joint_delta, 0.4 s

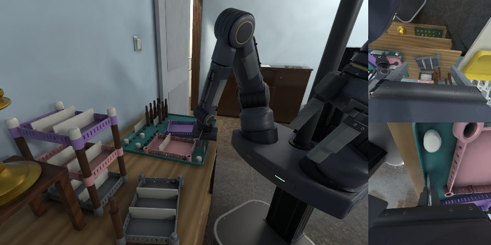R joints -34 50 -48 135 -11 24 141, 239 -291 801, -31 -31 -90, 71 -70 0, 7. L joints -10 -14 6 118 -6 60 -29, 337 157 1103, 29 -29 -91, 71 70 0, 110. Torso joints 499. Base. Camera 683 299 1273, -43 -79 -43, -88 48 0

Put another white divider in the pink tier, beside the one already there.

R484480486504496518496493 B500500500
